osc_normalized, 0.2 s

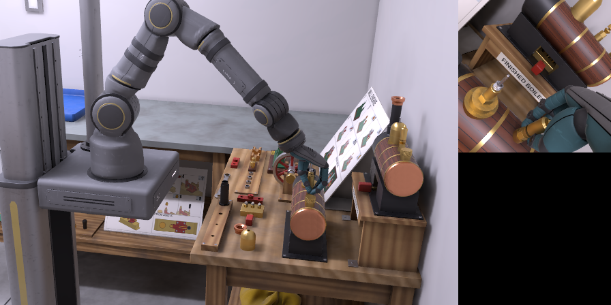R 544 -35 144, 0 0 -100, 100 -2 0, 0, tips 5 36 101, 20 47 105, 4 43 105. Base. Camera 505 -1173 636, -13 93 -34, 99 15 4

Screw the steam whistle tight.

[0.000, 0.000, 0.000, 0.000, 0.000, 0.000, 1.00, -0.041, -0.094, 0.038, 0.011, 0.062, 0.022, -0.005, 0.054, 0.031, 0.000, 0.000, 0.000]
